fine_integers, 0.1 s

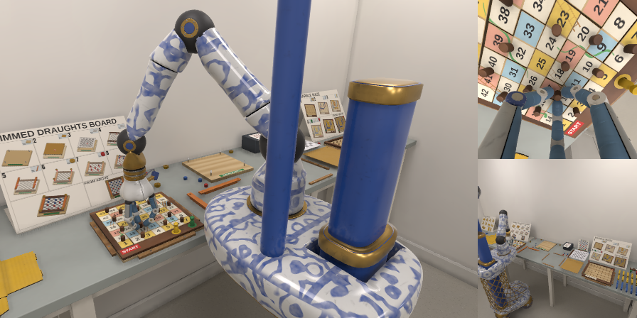R 366 248 34, 0 -1 -100, -100 3 0, 15, tips 0 -15 146, 14 8 146, -14 8 146. Base. Camera -388 562 542, 68 -64 -36, -67 -74 3
36631,24814,3359,21818,-22553,119,1547,0,-1549,14569,1379,800,14566,-1357,804,14565,0,0,0

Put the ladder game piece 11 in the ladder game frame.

36511,24764,5833,21816,-22554,116,2664,0,-2249,14669,1979,1100,14666,-1957,1104,14665,-10,-5,0
